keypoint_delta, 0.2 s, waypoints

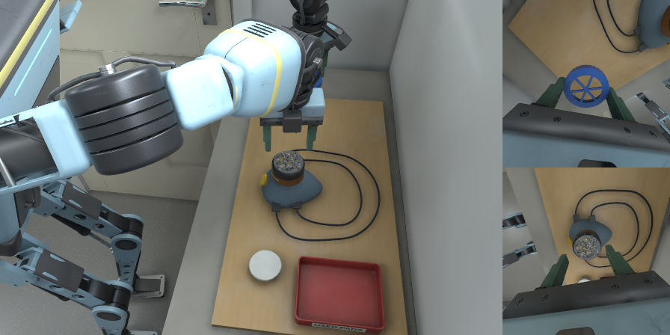R 49 577 529, -1 100 2, 100 1 0, 70. L 99 583 735, 0 100 0, -85 -1 -53, 75. Base. Camera 1552, -3 77 63, 100 4 0

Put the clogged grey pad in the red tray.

R502534496506500500494500500 L500500500507500507492500495 B500499500
